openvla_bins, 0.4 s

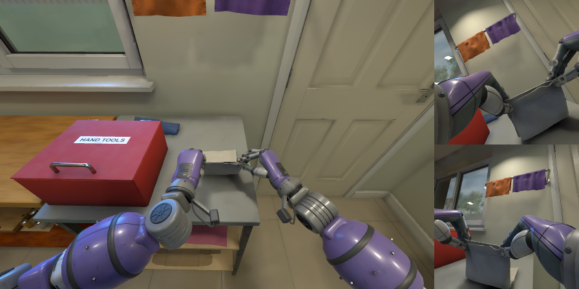R 77 54 508, -70 2 71, 1 -100 4, 0, tips 14 39 126, 21 52 126, 4 51 126, -12 47 122. L -46 53 507, 15 4 99, -1 100 -4, 0, tips 16 -38 125, 20 -52 126, 4 -47 126, -13 -47 122. Base. Head 0 42. Camera 1343, 0 -74 -67

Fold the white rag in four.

127 165 124 133 128 128 0 128 128 128 128 128 128 128 128 128 128 128 128 128 166 124 134 128 128 0 128 128 128 128 128 128 128 128 128 128 128 128 128 128 128 128 128
